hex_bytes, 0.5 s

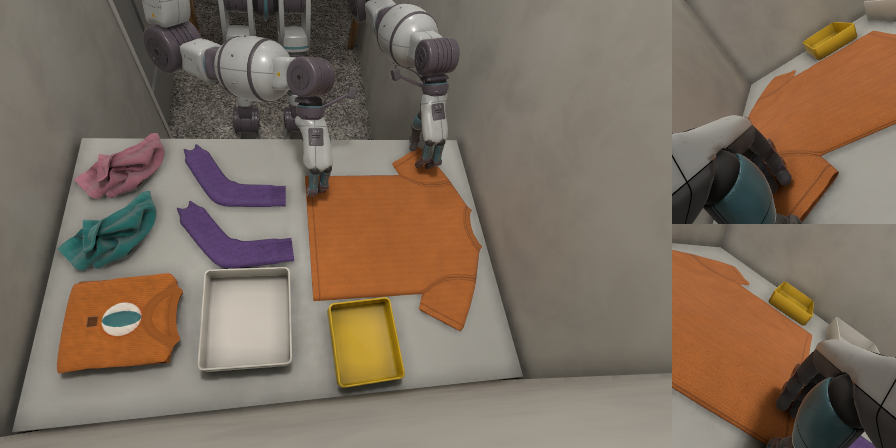R 53 797 495, -1 100 -7, 10 -7 -99, 34, tips 21 31 153, 30 85 155, 6 85 154. L 337 795 600, 2 100 -6, -28 7 96, 37, tips 22 -29 153, 30 -86 154, 6 -86 154. Base. Camera 822, 12 90 42, 99 -13 0

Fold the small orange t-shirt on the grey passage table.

7FF7FE82E800800800B6B800800800800800800800800800800802827800800800AF9800800800800800800800800800800800800
